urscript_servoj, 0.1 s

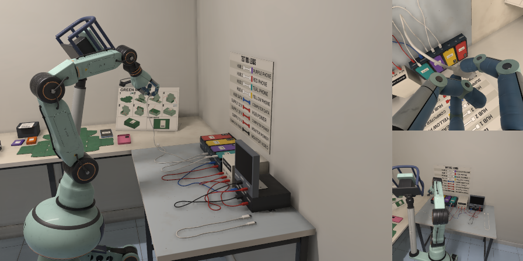R joints -28 -33 102 6 64 -21, 311 170 367, 42 43 -80, 57 57 60, 22, tips 0 28 100, 14 5 136, -14 5 136. Torso joints 74. Base. Camera 133 -1500 710, 22 93 -30, 97 -24 -2
servoj([-0.4833, -0.5784, 1.7815, 0.1115, 1.1254, -0.3650])
rq_move(215)
set_thumb([0.000, 0.028, 0.100])
set_index([0.014, 0.005, 0.136])
set_middle([-0.014, 0.005, 0.136])
set_torso([0.074])
set_base([0.000, 0.000, 0.0000])

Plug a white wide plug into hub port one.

servoj([-0.4178, -0.6186, 1.6952, 0.1722, 1.1824, -0.3954])
rq_move(241)
set_index([0.006, 0.004, 0.133])
set_middle([-0.004, 0.004, 0.132])
set_base([0.000, 0.000, 0.0004])
